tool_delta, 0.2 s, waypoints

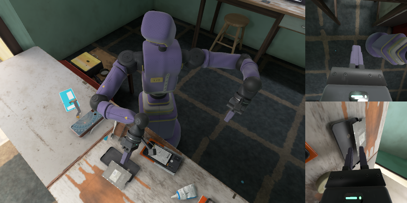R -109 720 263, -38 68 -63, -39 -73 -56, 15. L 333 665 427, -36 87 -35, -71 0 71, 0. Camera 759, 0 79 62, 100 0 0

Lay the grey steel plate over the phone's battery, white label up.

R500500509494497498500 L500500500500500499501
